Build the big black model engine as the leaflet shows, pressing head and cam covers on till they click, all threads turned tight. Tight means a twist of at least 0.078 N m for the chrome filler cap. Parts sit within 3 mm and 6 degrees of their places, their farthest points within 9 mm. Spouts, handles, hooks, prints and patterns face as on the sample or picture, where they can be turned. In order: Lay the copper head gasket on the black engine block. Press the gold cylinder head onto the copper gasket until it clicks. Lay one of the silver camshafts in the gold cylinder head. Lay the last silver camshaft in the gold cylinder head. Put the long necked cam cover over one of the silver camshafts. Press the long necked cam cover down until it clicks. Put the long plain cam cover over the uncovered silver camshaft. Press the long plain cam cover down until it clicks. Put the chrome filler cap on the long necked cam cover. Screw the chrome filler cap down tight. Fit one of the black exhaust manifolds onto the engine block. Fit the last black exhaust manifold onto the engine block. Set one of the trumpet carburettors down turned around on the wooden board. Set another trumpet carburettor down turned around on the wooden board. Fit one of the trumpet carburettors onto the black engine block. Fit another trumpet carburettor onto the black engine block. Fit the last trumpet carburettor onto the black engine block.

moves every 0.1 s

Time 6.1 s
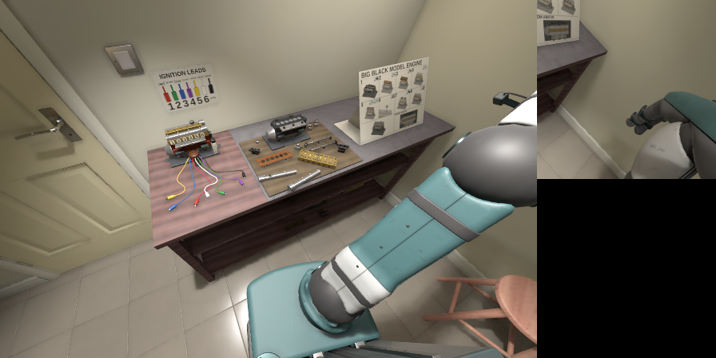C550 R666586355500600500585500553096t515488623i521606624m504606625e568539289 E489550

hold
R500498500
R500493500e500494500
R500487500e500486500
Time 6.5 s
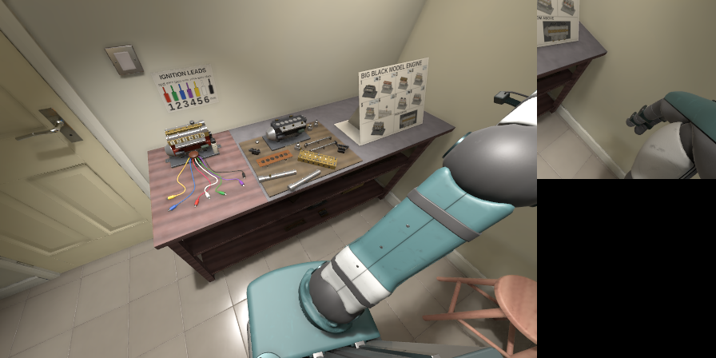C550 R666586355500600500585500553096t515488623i521606624m504606625e568539289 E489550

R500481500e500480500
R500477500e500479500
R500473500e500479500
R500475500e500479500
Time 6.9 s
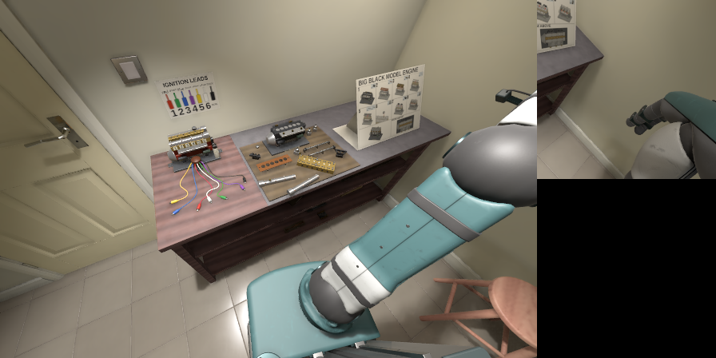C550 R666585355500600500585500553096t515488623i521606624m504606625e569540289 E489550

R500478500e500478500
R500480500e500478500
R500479500e500478500
R500478500e500478500
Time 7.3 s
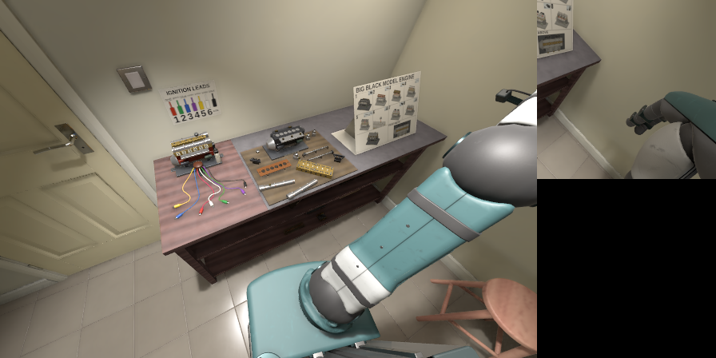C550 R666585355500600500585500553096t515488623i521606624m504606625e569540289 E489550

R500478500e500478500
R500479500e500478500
R500478500e500478500
R500478500e500478500
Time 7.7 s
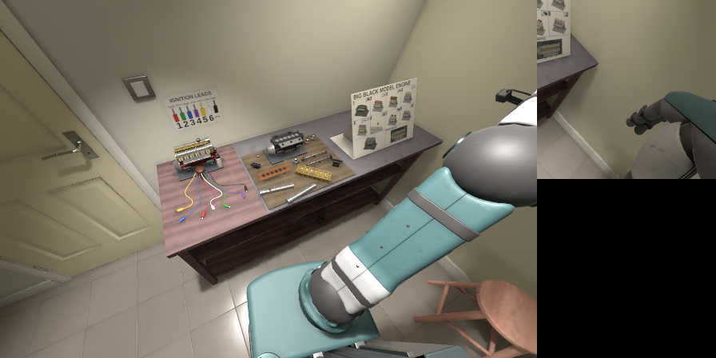C550 R666585355500600500585500553096t515488623i521606624m504606625e569540289 E489550

R500478500e500478500
R500478500e500478500
R500479500e500478500
R499484500e499478500
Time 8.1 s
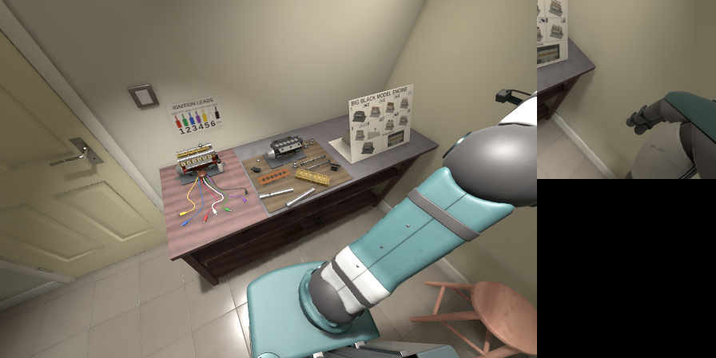C550 R666585355500600500585500553096t515488623i521606624m504606625e569540289 E489550

R499490500e499483500
hold
hold
hold
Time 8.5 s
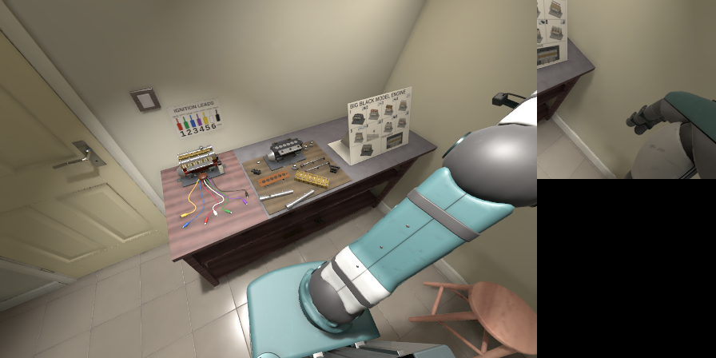C550 R665587355500600500585500553096t515488623i521606624m504606625e568538289 E489550

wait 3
Ri501500500
Ri502500500m501500500
Rm502500500
Rm502500500
hold
Ri501500500
hold
Rt500502501i501497501m500498500
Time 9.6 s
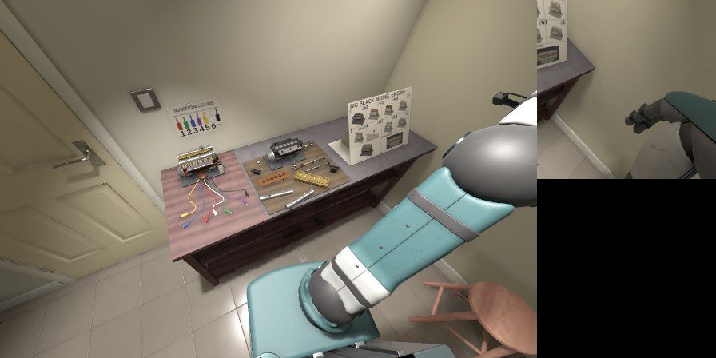C550 R665587355500600500585500553096t515488623i524605624m506606625e568539289 E489550

R491500503500499500500t500511501i500485501m500488500
R478500507500497500500t500512501
R461499510500494500500t500512501i500488500m500488500
R446499512500492500500t500509501i500492500m500488500
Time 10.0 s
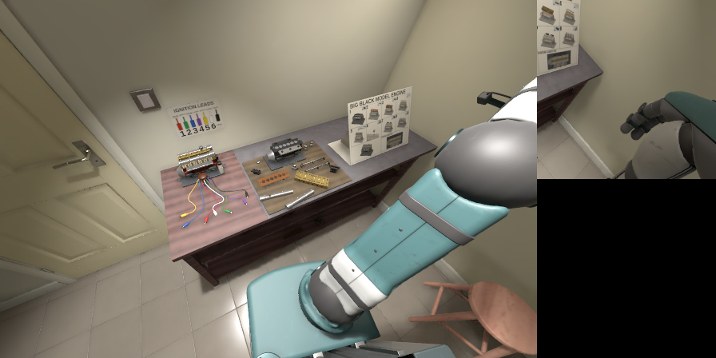C550 R654587358500600500581500558075t515501626i524590625m506593625e563536287 E489550

R438499512500491500500t500504499i500496500m500490500
R435499510500490500500t500502498i500496500m500495500
R435500508499489500500t500503499i500501500
R434501506499489501500t500509500i500493500m500493499
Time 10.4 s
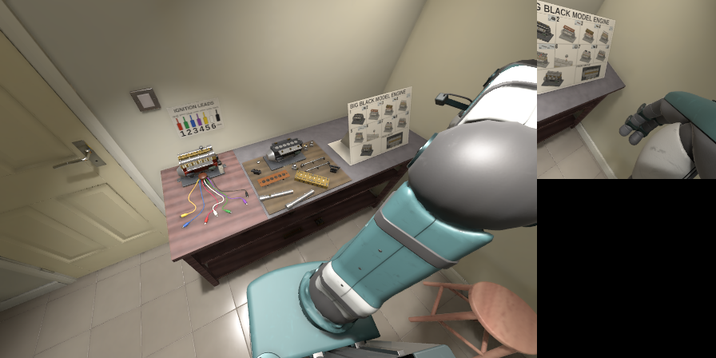C550 R628587361501600500572499569065t515506624i524586626m506586625e547531279 E489550

R434502508500489501500t500504500i500499500m500499500
R434504511501488500500t500510500i500495500m500495500
R435507517501486500500t500499500i500502500m500502501
R437509523501485500500t500499500m500502500
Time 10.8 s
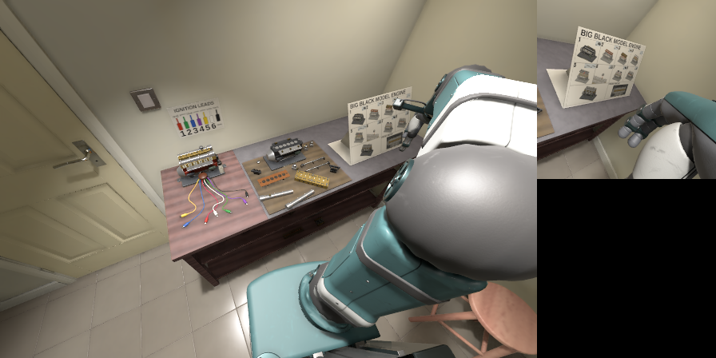C550 R602589366502600501558498581055t515512625i524583626m506582626e537529269 E489550

R440513531502485500500
R444515536502485500500
R446517540502485500500
R448517542503485499500
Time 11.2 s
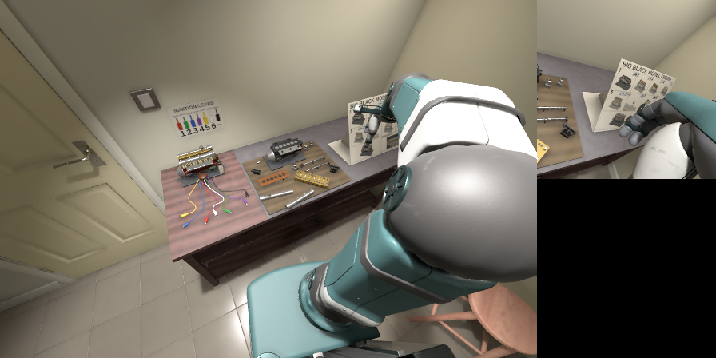C550 R581595380502600504539495592059t515510625i524584626m506585625e536529269 E489550

R446518541503486499500
R444517538503486500500
R441516534503486500500
R439516530503486500500
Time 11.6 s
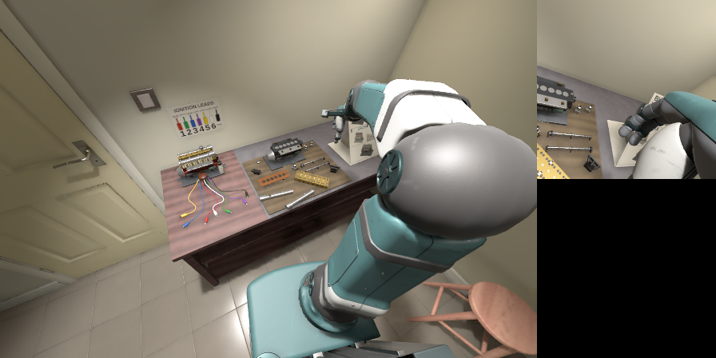C550 R559602394502600508520491598059t515510625i524584626m506585625e538530276 E489550

R436516524502486500500
R434515520502486501500
R429515514501485501500
R424514510500484501500
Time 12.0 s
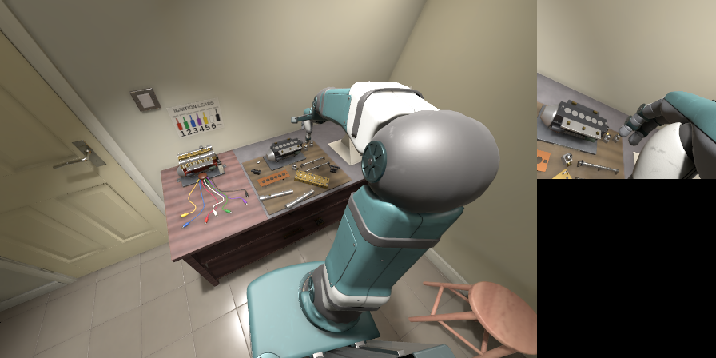C550 R532608401501600510499490600059t515510625i524584626m506585625e536531283 E489550

R422514503500484501500
R421514497499484501500
R421514490499484501500
R421513486499484500500
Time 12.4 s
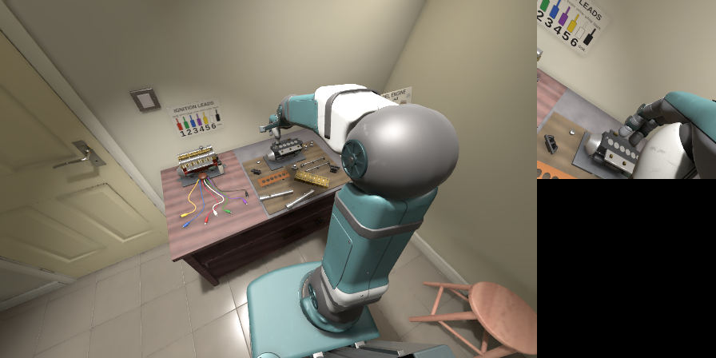C550 R502614399499600509476491597059t515510625i524584626m506585625e532532287 E489550

R422513480498484500500
R423512476498484500500
R424512471498484500500
R426513467498484500500
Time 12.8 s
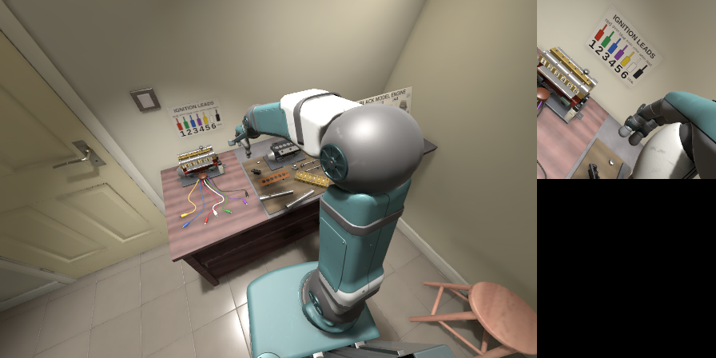C550 R472619389498600506455494589059t515510625i524584626m506585625e526533290 E489550

R429513463498484500500
R431513459498484500500
R434512454499484500500
R437513451499484500500
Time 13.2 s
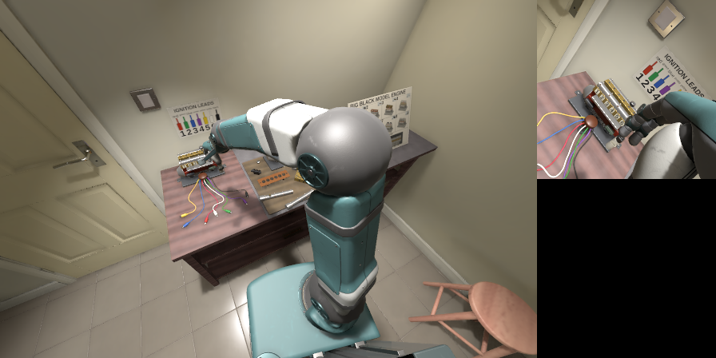C550 R446624372498600503436496576059t515510625i524584626m506585625e520534290 E489550

R439513447498484500500
R442513444498484499500
R445514441499484499500
R449514438499484500500
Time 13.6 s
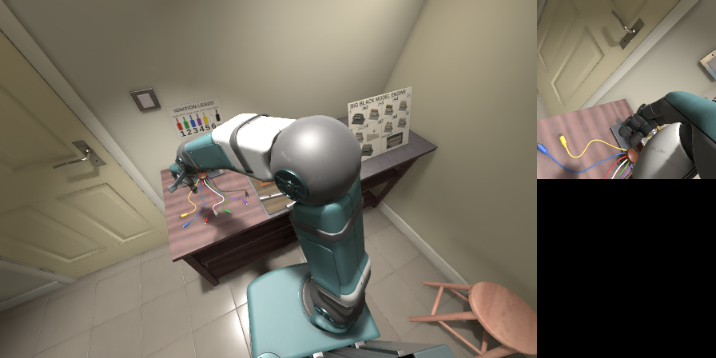C550 R424630350499600502420498560059t515510625i524584626m506585625e512535288 E489550

R453514435499485500500
R456514433499485500500
R460514431499485500500
R464515429499485500500
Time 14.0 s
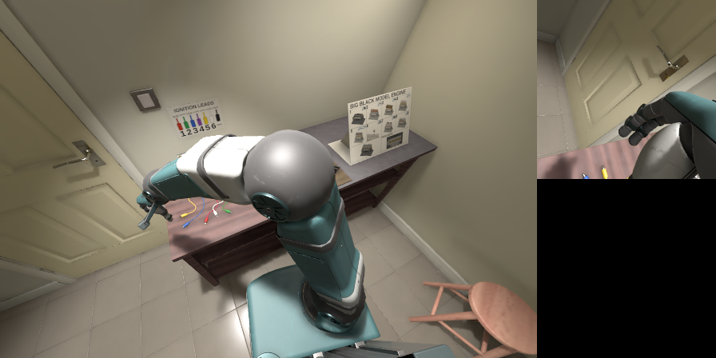C550 R407636323500600501409500541059t515510625i524584626m506585625e505537284 E489550

R468515426499485500500
R472515424499484500500
R477515424500484500500
R481515423500485500500
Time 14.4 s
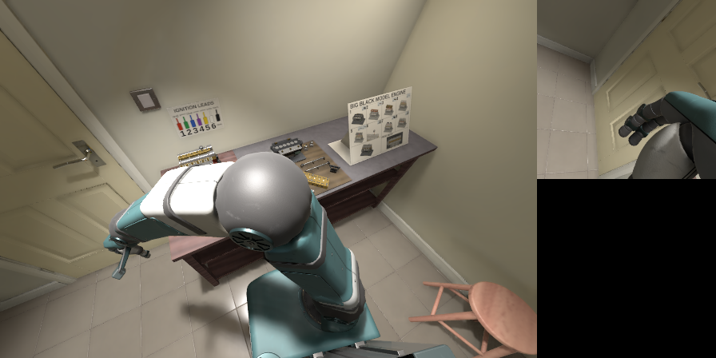C550 R397642294500600501402500519059t515510625i524584626m506585625e498539278 E489550

R485516422499485500500
R489516420499485500500
R494516420499485501500
R498515420499485501500
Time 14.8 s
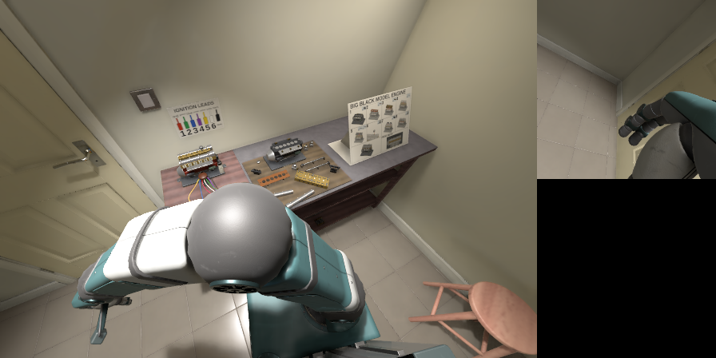C550 R394648263500600500400500498059t515510625i524584626m506585625e493541269 E489550

R503515420499485500500
R507516421500485500500
R510515424500485500500
R513514429499486500500
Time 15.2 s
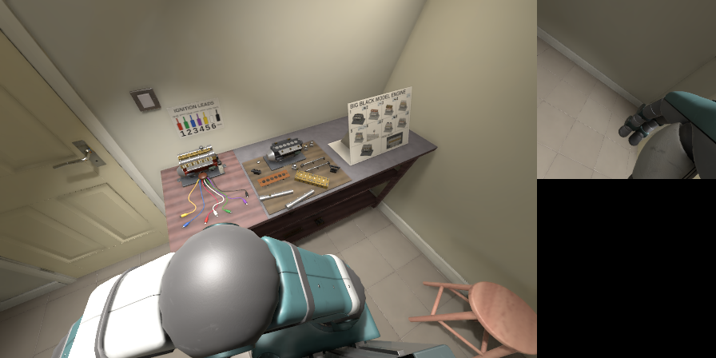C550 R397654233500600501403500477059t515510625i524584626m506585625e489544259 E489550

R513511442499489500500
R511509458499492500500
R507505475
R504502489
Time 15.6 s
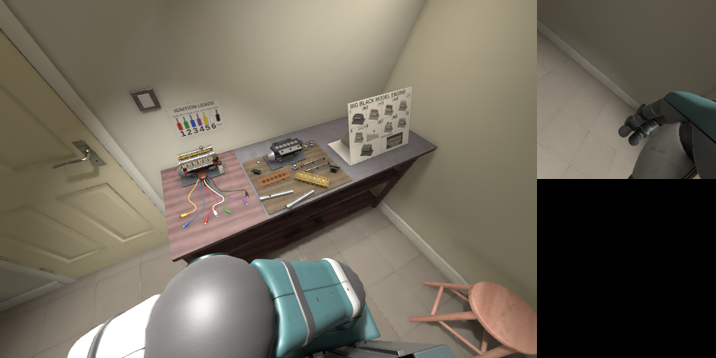C550 R400658218500600500405500468059t515510625i524584626m506585625e488546253 E489550

hold
hold
hold
hold
B500500498
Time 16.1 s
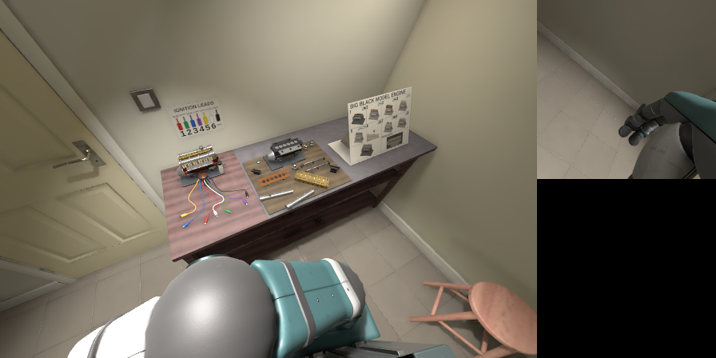C550 R401658218500600500405500468059t515510625i524584626m506585625e489546252 E489550

B500500490
B500500475
R500500501 B500500458
B500500445
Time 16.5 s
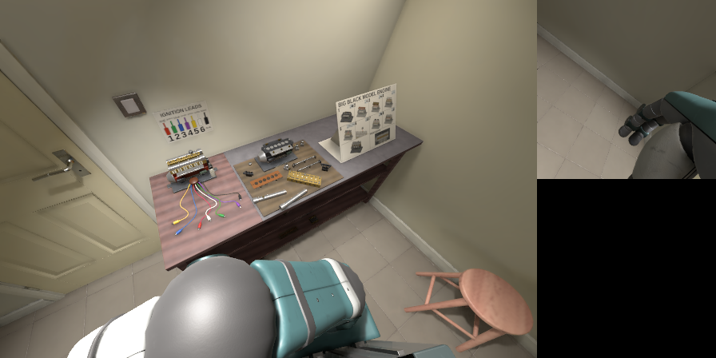C550 R400658218500600500405500468059t515510625i524584626m506585625e489546251 E489550

R500500501 B500500435
R500500501 B500500428
B500500425
B500500427
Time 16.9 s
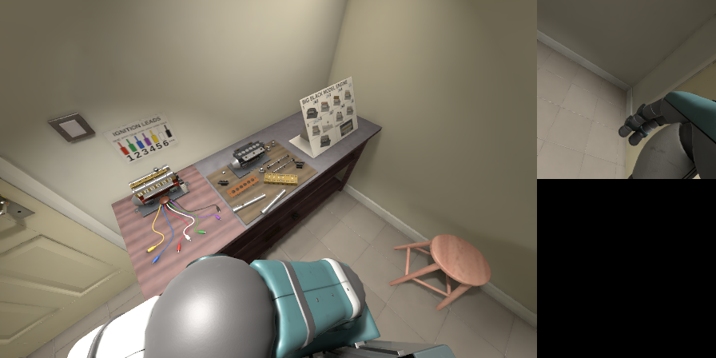C550 R400658218500600500405500468059t515510625i524584626m506585625e489546251 E489550

B500500432
B500500440
B500500452
B500500467
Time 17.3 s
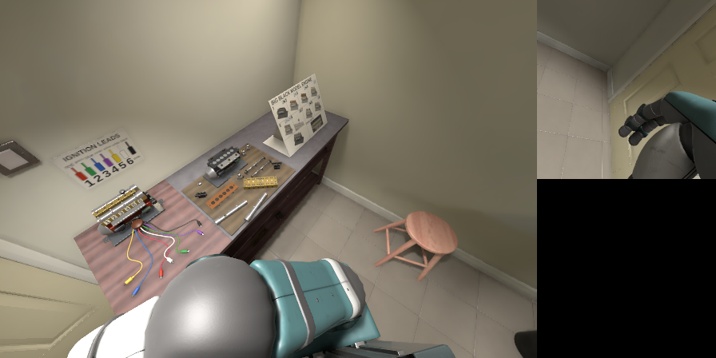C550 R400658218500600500405500468059t515510625i524584626m506585625e488546251 E489550

R501500499 B500500483
B504500495
R500499499 B516500500
R500499501 B531500501
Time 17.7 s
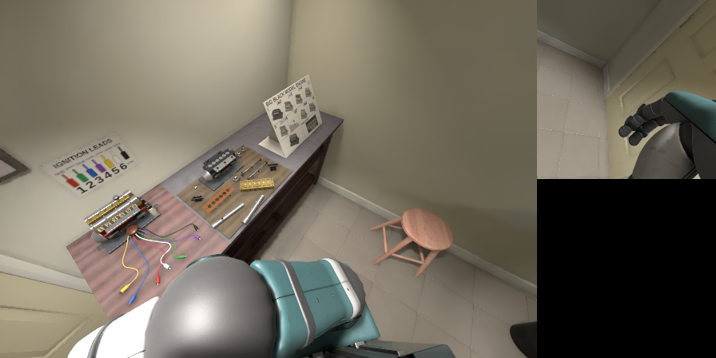C549 R400658218500600500405500468059t515510625i524584626m506585625e488546252 E489550

B545500501
R500500503 B555500500
B560500500
B559500500
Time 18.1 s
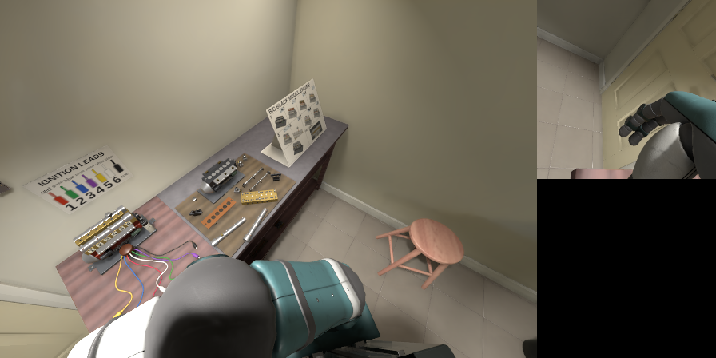C550 R401658218500600500405500468059t515510625i524584626m506585625e489546249 E489550

B554500500
B545500500
B532500500
B516500500
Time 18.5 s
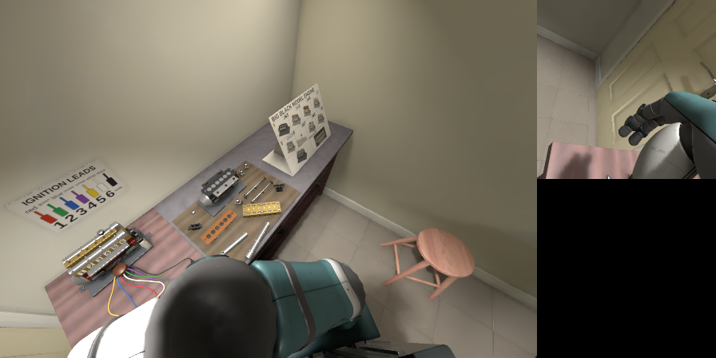C550 R401658217500600499405500468059t515510625i524584626m506585625e489546250 E489550

B505500497
B499500488
B499500476
R500500503 B500500464
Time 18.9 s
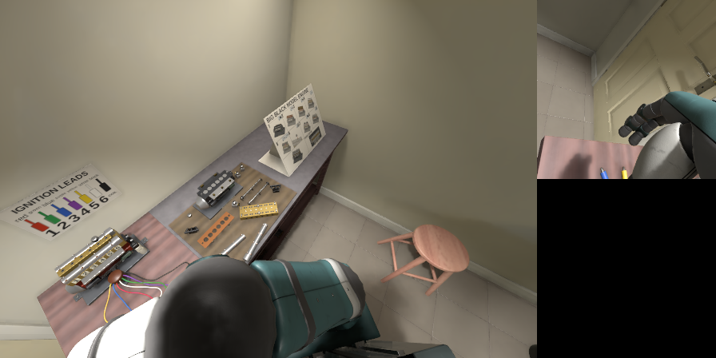C550 R400658218500600500405500468059t515510625i524584626m506585625e488546252 E489550

B500500454
R500500501 B500500445
B500500437
B500500430
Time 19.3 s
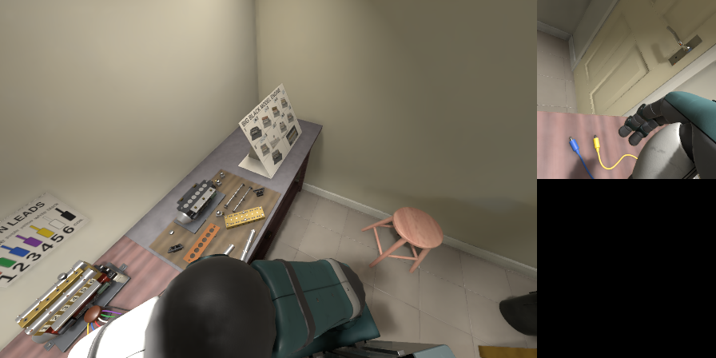C550 R400658218500600500405500468059t515510625i524584626m506585625e488546251 E489550

B500500424
R500499501 B500500421
B500500418
B500500418
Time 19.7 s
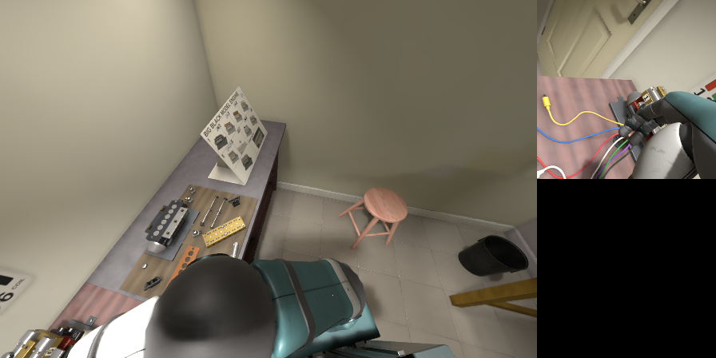C550 R400657218500600500405500468059t515510625i524584626m506585625e489546251 E489550

B500500418
B500500421
B500500425
B500500431
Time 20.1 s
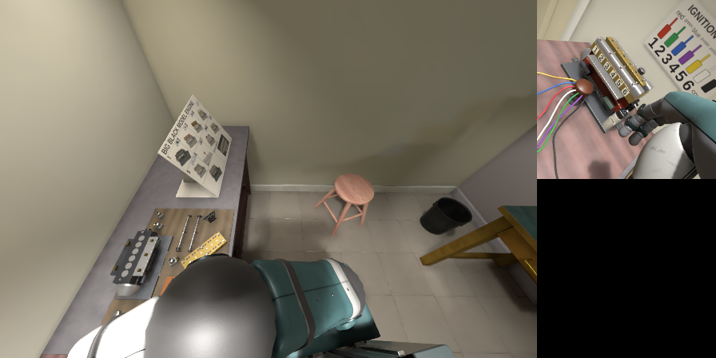C550 R400657218500600500405500468059t515510625i524584626m506585625e489546251 E489550

B500500439
R501500500 B500500448
R501500499 B500500457
B500500467
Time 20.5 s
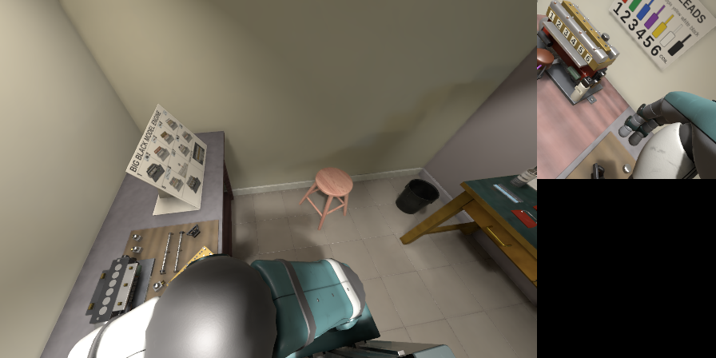C550 R401658218500600500405500468059t515510625i524584626m506585625e489546252 E489550

B500500478
B500500490
R500500499
hold
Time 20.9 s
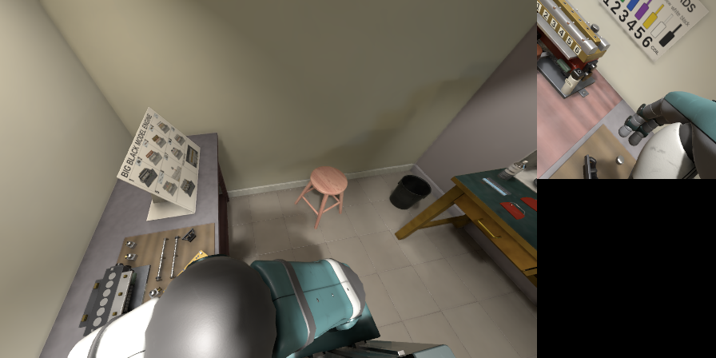C550 R400658218500600500405500468059t515510625i524584626m506585625e488546252 E489550

hold
hold
hold
E511501
E533504
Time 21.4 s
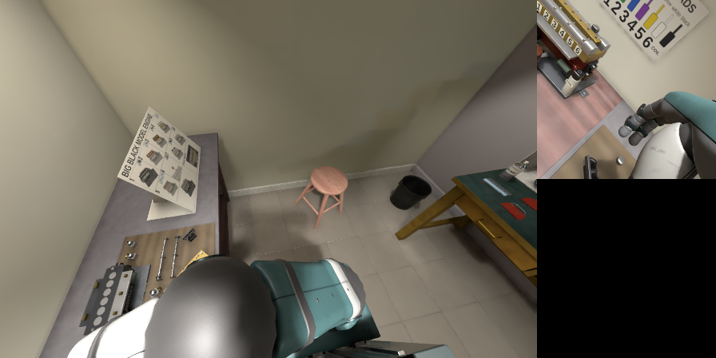C550 R400658218500600500405500468059t515510625i524584626m506585625e489546252 E490550

E565508
E598512
E626516
E647518
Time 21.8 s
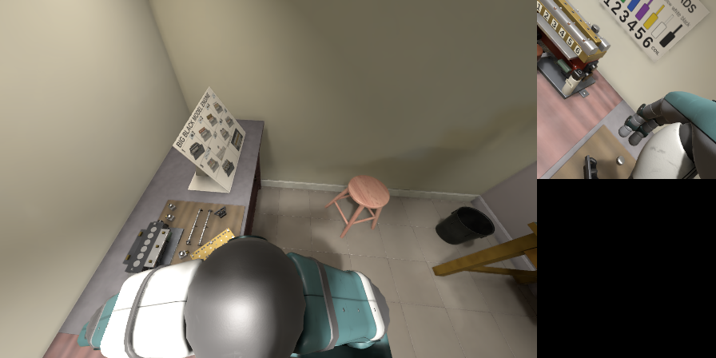C552 R402657253500600500400500502059t515510625i524584626m506585625e496545255 E509552

E659520
E661520
E653519
E635517
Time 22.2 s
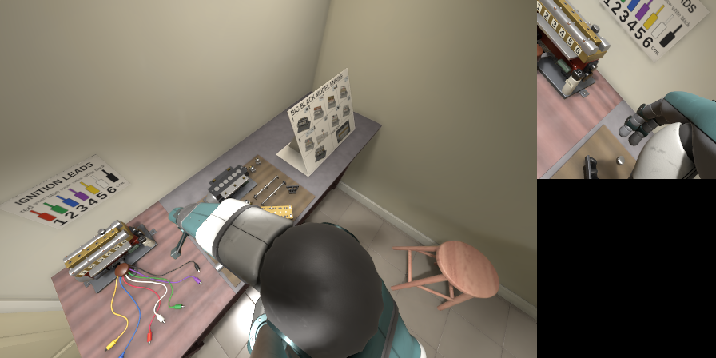C557 R435655309500600500422500563059t515510625i524584626m506585625e511544253 E547557

E608514
E574509
hold
hold
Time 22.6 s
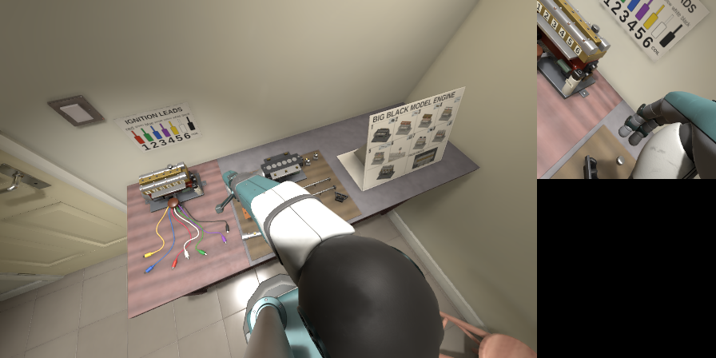C560 R468655329500600500451500587059t515510625i524584626m506585625e518543248 E569560

hold
hold
hold
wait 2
R508511501500501500500t500496500i500504500m500504500
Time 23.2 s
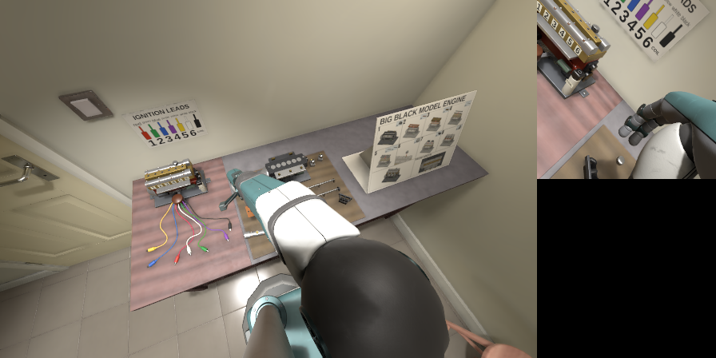C560 R470655329500600500453500588059t515510625i524584626m506585625e518543248 E571560

R517525502500503500500
R526539503501505500500t500496500
R532548503501506501500
R536552502501507500500
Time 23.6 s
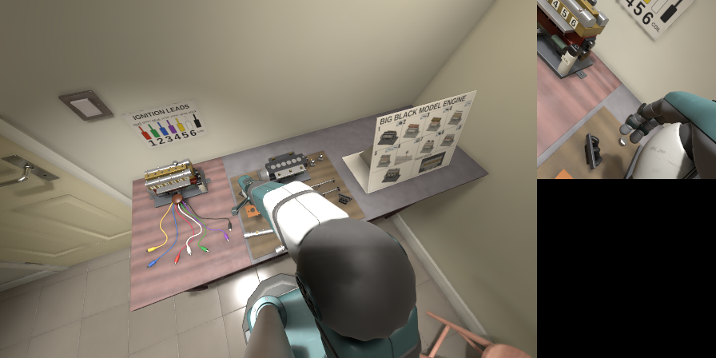C560 R480669330499600500459499591067t515506625i524588626m506588625e518548255 E571560

R535550501501506500500
R529541500501505500500
R521529500501504500500
R512515500
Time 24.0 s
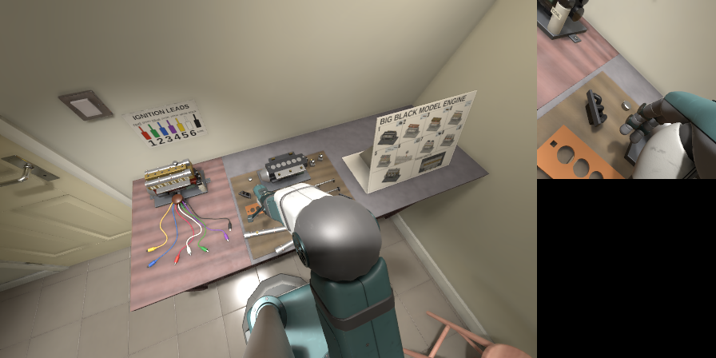C560 R491687330499600501466498594067t515506625i524588626m506588625e519557264 E571560

R505505500
hold
hold
hold
B505500500
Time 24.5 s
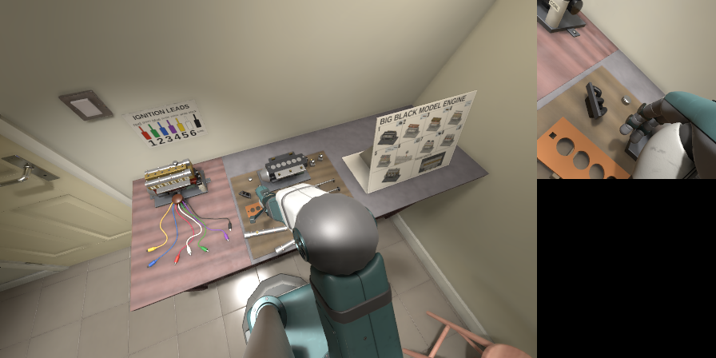C560 R492688331499600502466498594067t515506625i524588626m506588625e520558265 E571560

B511500500
B512500500
hold
hold
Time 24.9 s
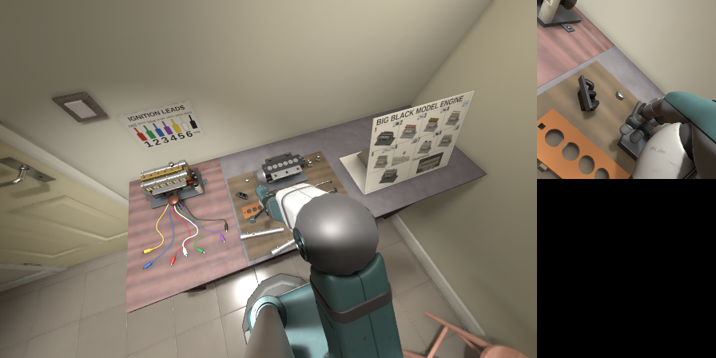C560 R492688330499600502466498594067t515506625i524588626m506588625e519558265 E570560

hold
R501510500 B500500500
R503521501
R501525501
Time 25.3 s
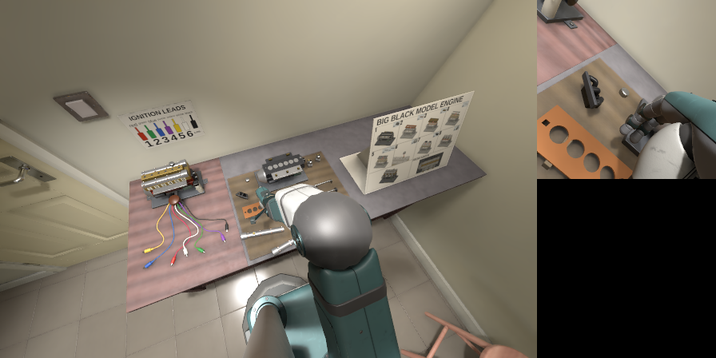C560 R493692331499600502466498594067t515506625i524588626m506588625e519561268 E571560

R500523500
R500517500
R501513500
hold
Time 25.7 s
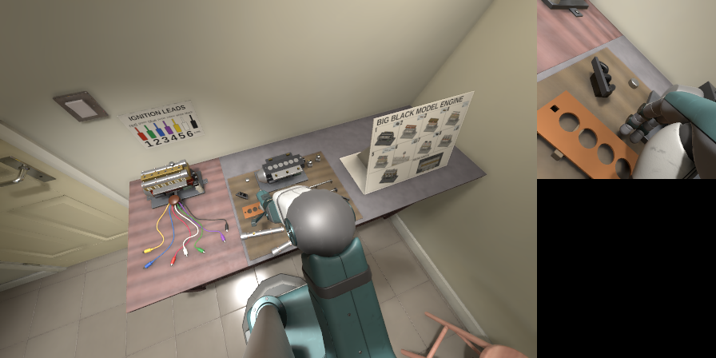C560 R493700331500600502466498594067t515506625i524588626m506588625e518567272 E571560

hold
hold
Rt500504500i500496500m500495500
R500500500
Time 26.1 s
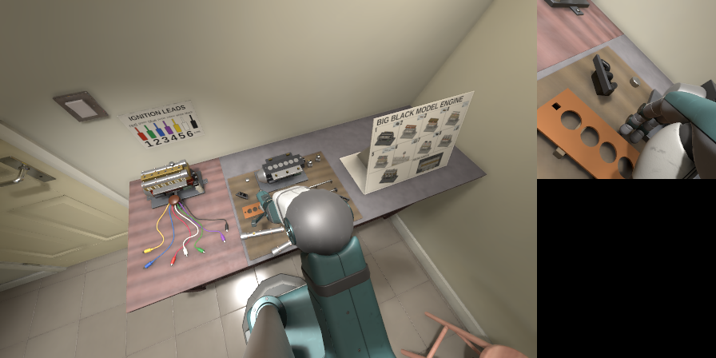C560 R493700331500600502466498594066t515506625i524587626m506588625e518567272 E571560

Rm500495500
Rt500504500i500496500m500495500
Ri500496500m500496500
Rt500504500i500496500
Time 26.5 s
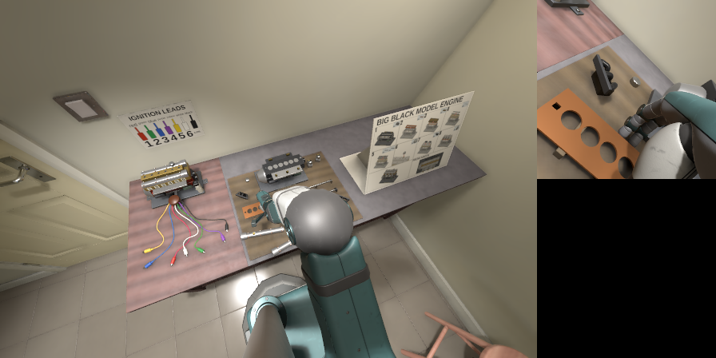C560 R493700331500600502466498594056t515511625i524582626m506581625e518567272 E571560

Rt500499500i500500499m501500500
Rt500500499i500501500
hold
Rt500502500i500499500m500498500
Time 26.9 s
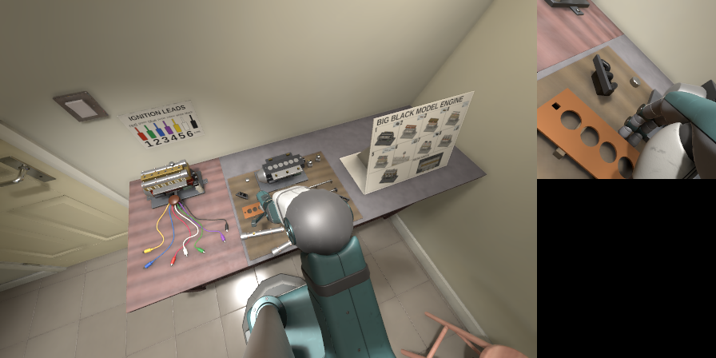C560 R493700331500600502466498594056t515510624i524582626m507581625e518567272 E571560

hold
hold
Rt500502500
R500498500
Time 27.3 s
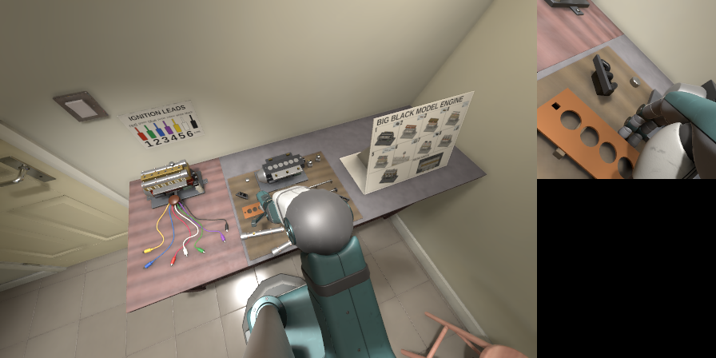C560 R493700331500600502466498594055t515511624i524581625m507580625e518567272 E571560

R500494500
R500488500500501500500
R500481500
R500472502
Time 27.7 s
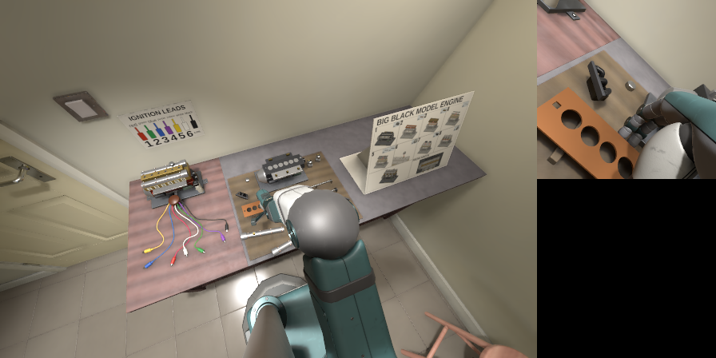C560 R493696331499600502467498594055t515511624i524581625m507581625e519563270 E571560

R498462505500500500500
R496453510
R495447514
R492449523
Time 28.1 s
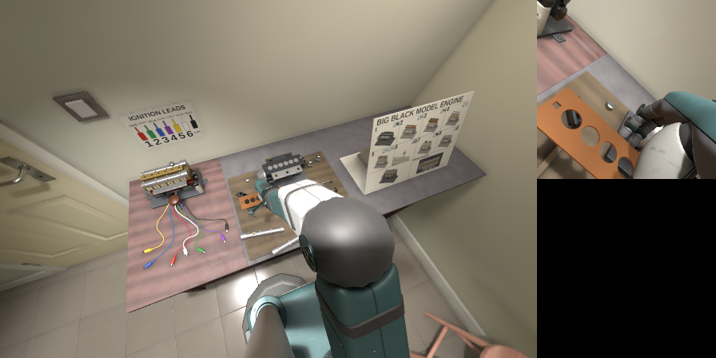C560 R491677335499600502467498594055t515511624i524581625m507581625e521552261 E571560

R488458533
R484473543
R482488549
R484497545
